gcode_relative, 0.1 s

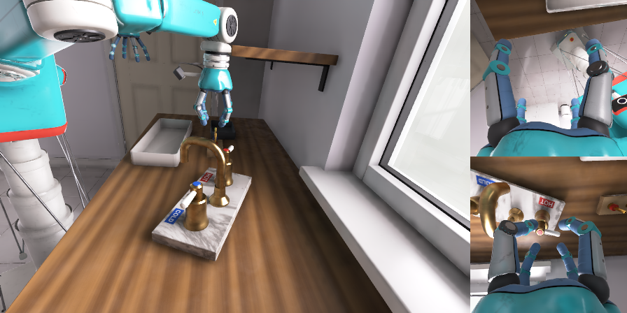R 401 -512 203, 0 0 -100, 100 7 0, 47, tips 0 -30 123, 30 0 123, 0 30 123, -30 0 123. L 413 74 298, 0 0 -100, 0 -100 0, 126, tips 0 73 123, 73 0 123, 0 -73 123, -73 0 123. Base. Camera 46 -966 379, 63 64 -44, 74 -67 9

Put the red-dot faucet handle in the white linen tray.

T1 G91 G1 X1.7 Y-10.7 Z-4.9 A0.1 B-0.5 C-3.8 S47.6
